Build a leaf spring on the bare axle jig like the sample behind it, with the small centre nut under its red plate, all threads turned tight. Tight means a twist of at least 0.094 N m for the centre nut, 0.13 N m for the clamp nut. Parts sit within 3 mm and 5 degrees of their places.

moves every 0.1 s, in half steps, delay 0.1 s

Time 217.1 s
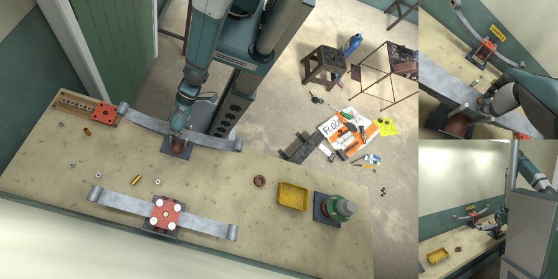C565 R511682330500600500458500409008t514530625i516562626m506543574e524542367

R534498515t505505499
R511500532498502500500t504507499
R479500534500508500500t502502500
R462500513500510500500t500501500
R466502485t499499500
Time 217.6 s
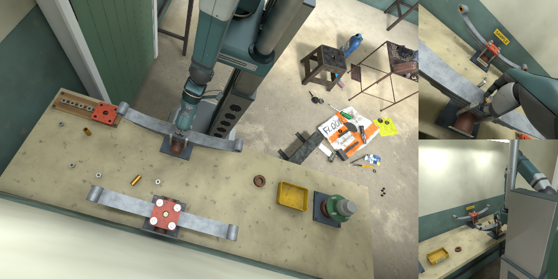C565 R515682333500600500460499408008t516532624i516566627m506543574e525542367

R489500468500500500500i500496498
R521500468500492500500i500499499
R538498487500490500500
R534498515t506506499
R511500534500500500500t504507499
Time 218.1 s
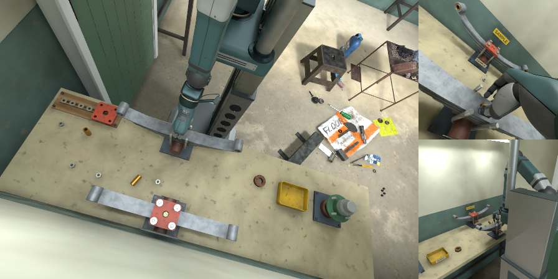C565 R515682328500600500462500408011t513527625i516562625m506543574e526542366

R479500534500508500500t501502500
R466500523500510500500
R476502514t499499500
Ri500495499
Ri500495500
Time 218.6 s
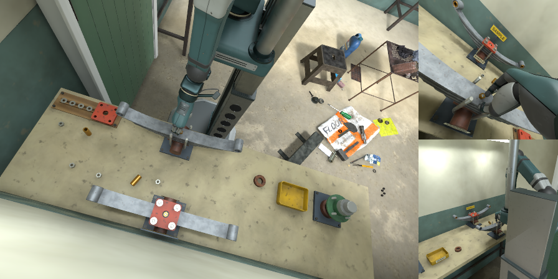C565 R512682334500600500458500409007t516532624i515565626m506543574e524542368

hold
R496500490
R488500472
R497500462500498500500i500499499
R523500466500492500500i500501499
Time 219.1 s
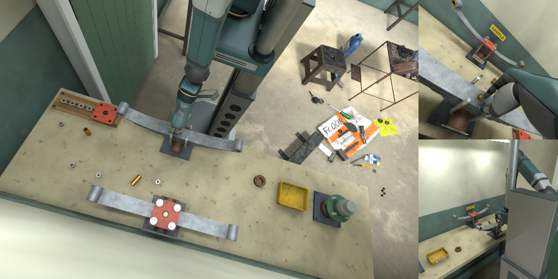C565 R511682332500600500458500409006t515531624i515560626m506543574e523542367

R540500487500490500500i500502500
R536498515t506505500
R511500532500502500500t505506499
R477500534500508500500t502502500
R460500511500510500500t499500500
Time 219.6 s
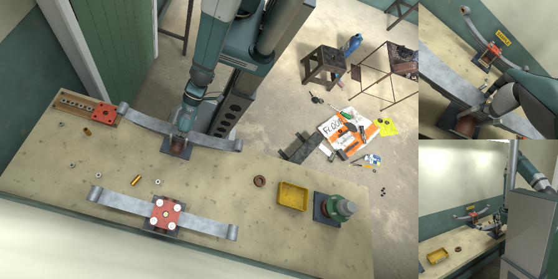C565 R517682331500600500462500408006t516531624i516562625m506544574e527542366

R462502479t499499500
R485500458500498500500
R519500462500492500500
R540498491498490500500
R543500531t510508500
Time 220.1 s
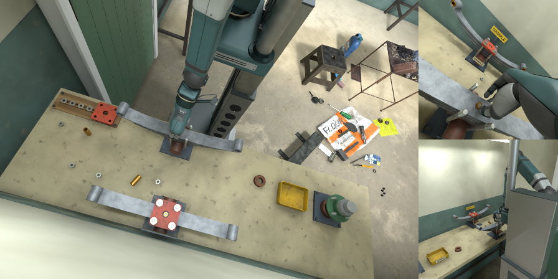C565 R512682327500600500460500408013t507525624i516562626m506543574e525542366

R521502550500502500500t511510499
R483502544500510500500t503504500
R458500507500510500500t499500500
R451502467
R473502446502500500500i499492498
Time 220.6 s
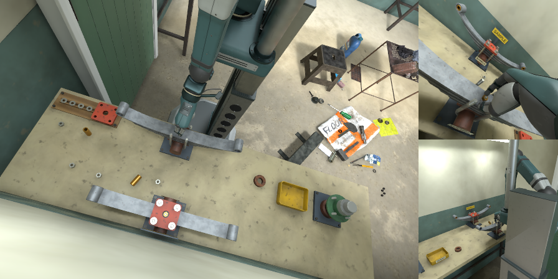C565 R514682333500600499459499409009t517532624i516568627m506543574e525542367

R513500452500492500500i499498500
R542498491500490500500
R549500545t511505500i500501500
R529502569498502500500t515503501
R491504554498510500500t513500501
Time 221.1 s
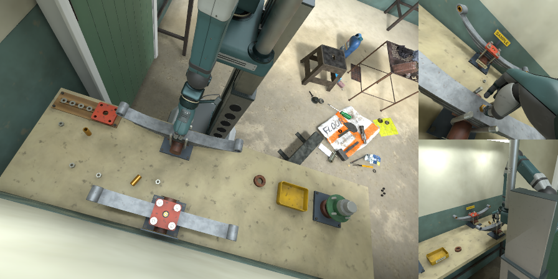C565 R516682329500600501463501407005t507533623i515562626m506543574e527541366

R464502519500512500500t502499501
R458504491t499499500i497495499
R464504481502504500500t497499500i496496499
R486504488502498500500i497496499
R510500490i499498500
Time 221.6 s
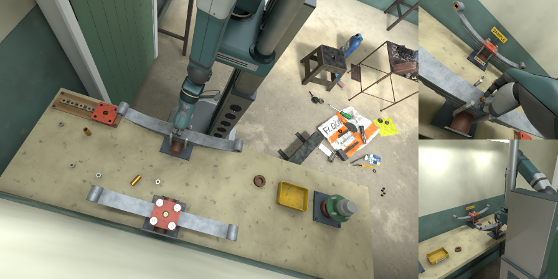C565 R513682332500600500458500409006t516532624i515563626m506543574e524542367

R514498494500496500500i500501500
hold
R498500500500500500500i500501500
hold
R500500500
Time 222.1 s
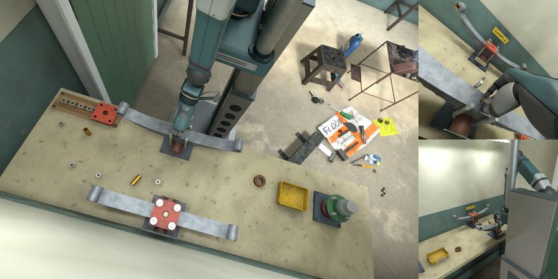C565 R514682331500600500460500408006t515532624i515562625m506544574e525542367

hold
hold
R488500504500504500500
R478500506500506500500
R472500493500506500500
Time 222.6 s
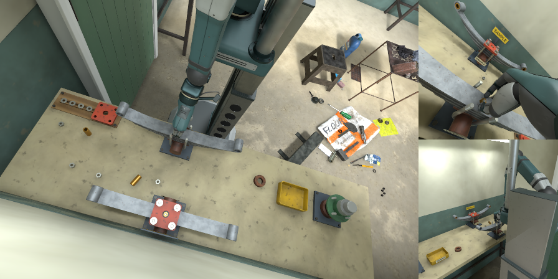C565 R513682331500600500459500409006t515532624i515562625m506544574e525542367

R476500474
R501500466500496500500
R532498473500490500500
R552500515500488500500
R557500557t509498501
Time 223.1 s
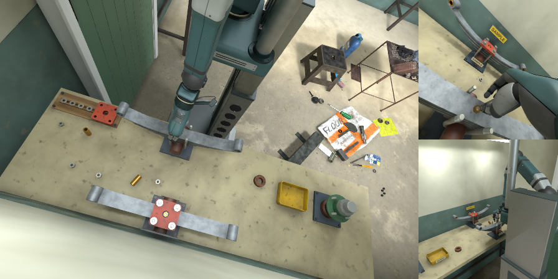C565 R511682326500600500460500408005t507533623i515562625m506544574e525543366

R527504570500502498500t512491504
R489506548502510498500t511481506
R458504485t502495502
R449504443t499500500i498497499
R477502446500498500500t497502500
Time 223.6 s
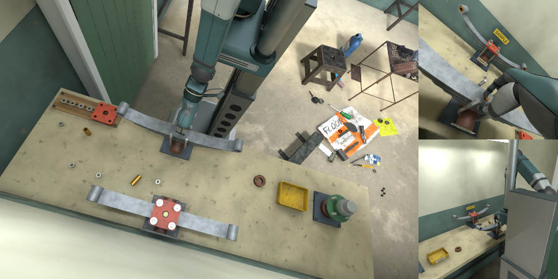C565 R516682332500600500460500408009t518530625i517563626m506543574e526542367

R522498474498492500500t498505499i499499500
R536498521t499514497i499500500
R523500564500500500500t503517497
R491500566500508500500t501507499
R465498535500512500500t501500500
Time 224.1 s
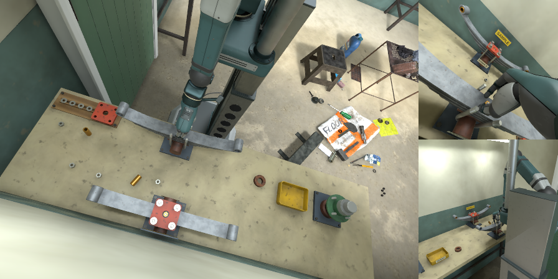C565 R517682332500600500462500408006t515532624i515562625m506543574e526542366

R462506503t500497501i499494499
R476510476i500492499
R499504470500496500500i500495499
R518498482500494500500i500499500
R514498494i500501500
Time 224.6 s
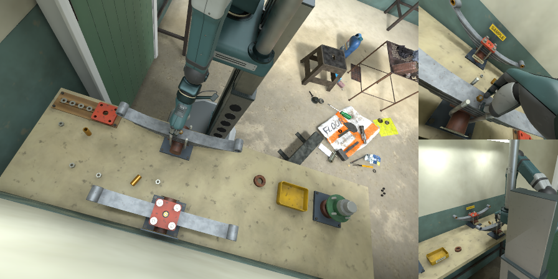C565 R512683332500600500458500409006t515531625i515561625m506543574e524542367

R504498498i500502500
hold
hold
hold
hold
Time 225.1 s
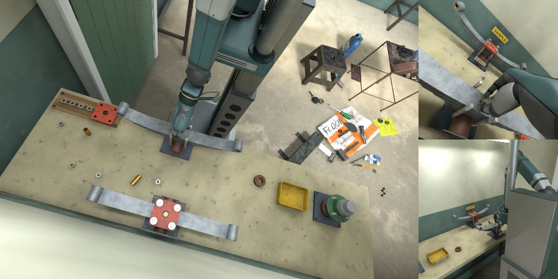C565 R514682331500600500460500408007t515531625i516562625m506543574e525542367

hold
R500488500
R500472502500498502500t500494499i499506500
R498448508502494504500t500482499i499518500
R492430516504490508500t500472500i499529500
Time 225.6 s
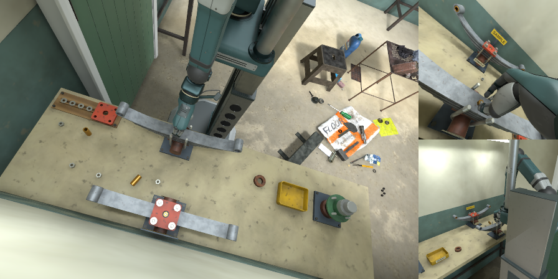C565 R513679331499600500461500408012t515528624i515566625m506543574e526540368

R486422526504484516500t501469500i500531500
R483426534506478520500t501476499i501523499
R485444528506482518500t500483498i501514498
R490466518504488512500
R494486510
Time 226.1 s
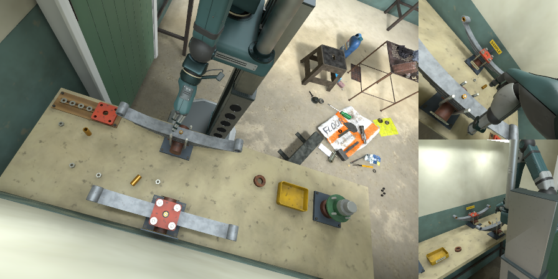C565 R510661337486599503474499403070t515489623i515604624m506543574e531525384

R498496504502498502500
hold
hold
hold
B506500500
B517500500
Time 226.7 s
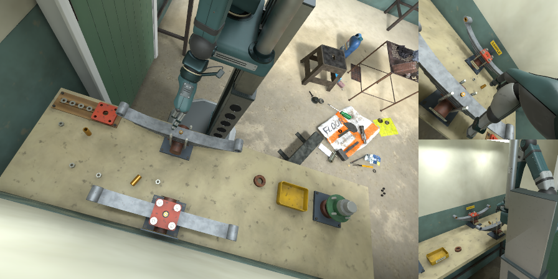C565 R509660338484599504476500403072t515487623i515605624m506543574e531523387

B530500500
B541500499
B551500499
B559500499
B565500499
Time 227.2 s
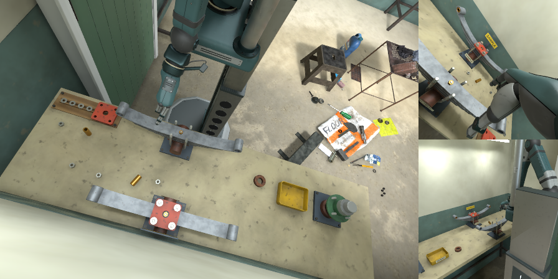C565 R493660342484599504476500403072t515487623i515605624m506543574e516523390

B568500498
B568500498
B567500499
R500500500 B562500499
B555500499
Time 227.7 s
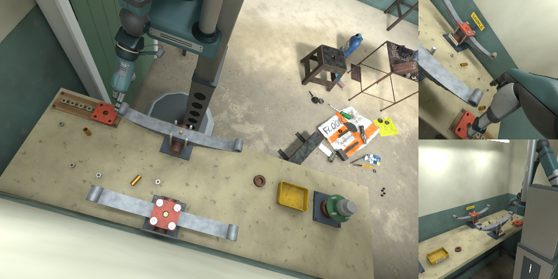C565 R460660351484599504475500403072t515487623i515605624m506543574e482523399

B546500499
B536500500
B524500500
B511500500
hold
